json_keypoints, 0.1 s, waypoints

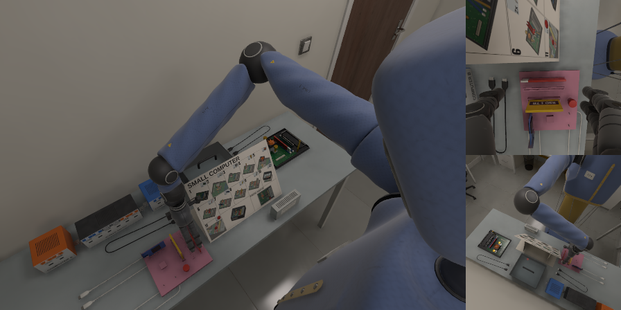R 617 56 137, -1 0 -100, -99 17 1, 146, tips 0 -86 177, 15 83 178, -15 84 178. Base. Camera 135 196 1065, 52 -42 -74, -65 -76 -3
{"arm": {"points": [617.3, 56.2, 256.6, 698.6, 41.7, 136.1, 534.6, 70.1, 137.0], "thumb": [0.0, -85.6, 177.1], "index": [15.2, 83.2, 178.2], "middle": [-15.2, 83.6, 178.1]}, "base": [0.0, 0.0, 0.000]}

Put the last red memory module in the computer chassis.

{"arm": {"points": [610.5, 54.8, 220.1, 698.6, 40.7, 104.1, 533.7, 68.6, 96.3], "index": [15.2, 83.1, 178.3], "middle": [-15.2, 82.8, 178.2]}, "base": [0.0, 0.0, -0.001]}
